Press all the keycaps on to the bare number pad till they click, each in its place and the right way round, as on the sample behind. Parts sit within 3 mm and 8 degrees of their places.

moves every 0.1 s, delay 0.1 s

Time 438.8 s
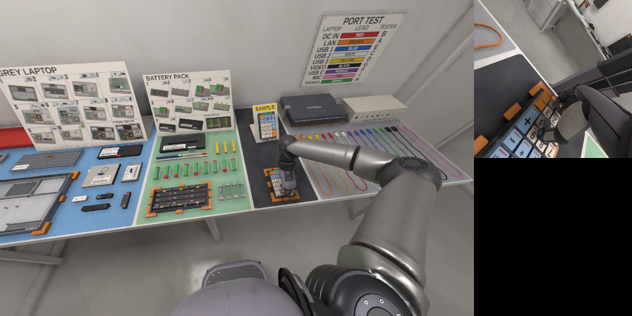C552 R549643324498599514514514402018t514516591i514558591m506537562r491534555e586566290 E492552

R498483500488500498500i497517500
R497481496490500498500i500499498
R495480490i501490498
R492472480i502489498
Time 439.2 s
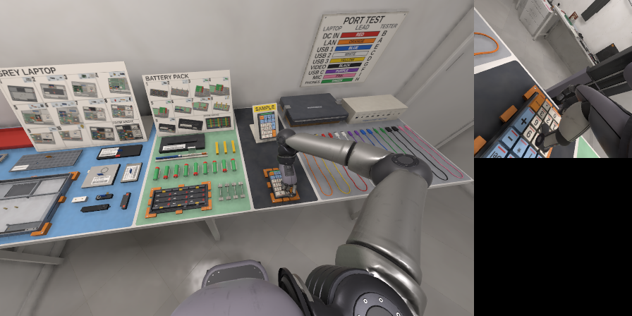C552 R548638323500600502514502401035t513510591i511580593m506537562r491534555e584566292 E492552

R489463472i501493499
R487457467
R487458467
R489467474499500500500
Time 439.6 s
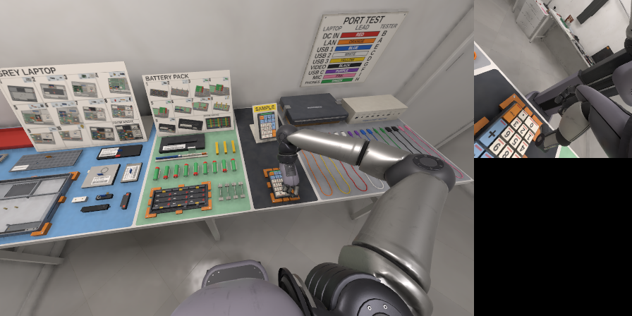C552 R545626314500600501514501401030t513510591i513569591m506537562r491534555e588562287 E492552

R492478483
R496489492
hold
R499498499
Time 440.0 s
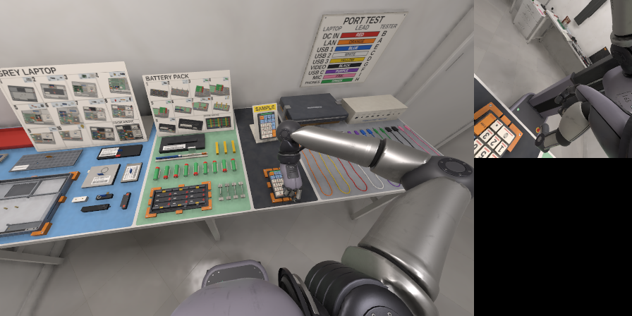C552 R542617307500600500515500401030t513510591i513569591m506537562r491534555e590559284 E492552

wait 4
R499500500
R499501500
hold
hold
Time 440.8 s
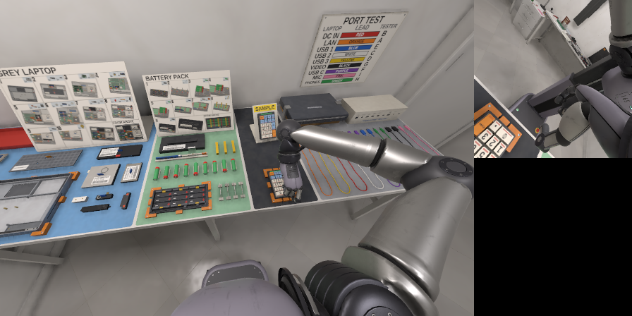C552 R542616307500600500514500401030t513510591i513569591m506537562r491534555e590559284 E492552

hold
hold
hold
hold
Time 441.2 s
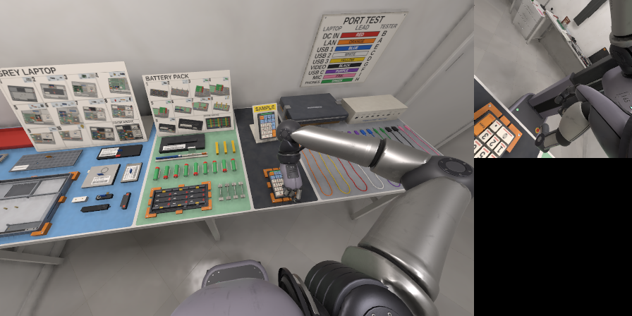C552 R542617307500600500514500401030t513510591i513569591m506537562r491534555e590559284 E492552

hold
hold
hold
hold
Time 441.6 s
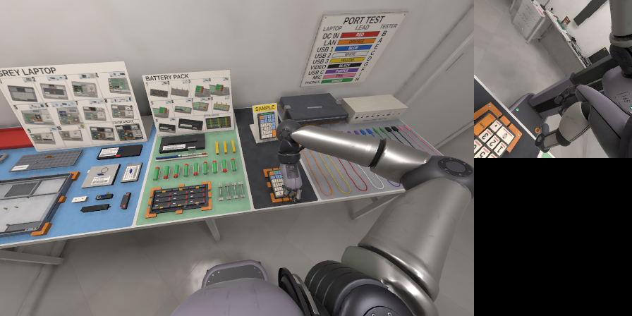C552 R542617307500600500514500401030t513510591i513569591m506537562r491534555e590559284 E492552

done
